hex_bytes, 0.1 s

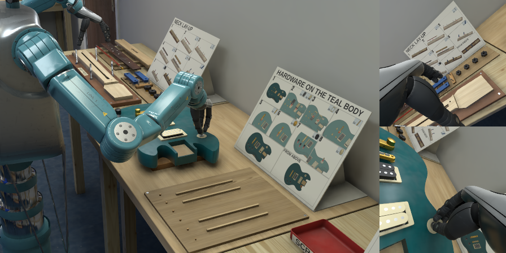R 47 672 1465, 4 100 6, 48 -7 88, 1, tips 15 37 124, 24 52 125, 7 55 125. L -366 515 1928, 0 100 0, -85 0 -53, 96, tips 15 12 123, 21 -106 124, 4 -106 125. Base. Camera 1612, 1 41 91, 100 -1 0

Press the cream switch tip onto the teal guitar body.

800800800800800800FFF800800800800800800800800800800800800800800800000800800800800800800800800800800800800
